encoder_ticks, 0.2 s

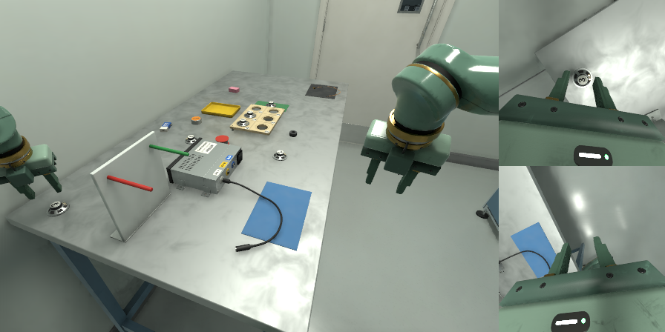R joints 127 39 -113 99 -115 95 -125, 565 -221 161, 24 -11 -96, -44 -90 -1, 44. L joints 98 64 -91 69 107 -89 65, 586 541 63, 21 14 -97, 54 -84 -1, 44. Torso joints 262. Base. Camera 185 7 462, 80 7 -59, 8 -100 0
3493,2488,766,3173,740,3127,627,44,3163,2771,1018,2828,3263,1030,2792,44,262,0,0,2048

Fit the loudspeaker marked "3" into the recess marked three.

3493,2488,766,3173,740,3127,627,44,3154,2770,1017,2834,3256,1041,2795,44,262,0,0,2048
